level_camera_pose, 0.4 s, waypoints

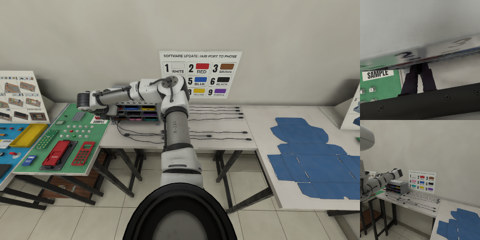R -364 538 510, 2 86 50, 100 -1 -2, 11. Base. Head 0 49. Camera 619, 0 75 66, 100 0 0
R409634377502586550600499498011 B500500500 E500500

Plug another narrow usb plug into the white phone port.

R409634377501586551600500498026 E499500
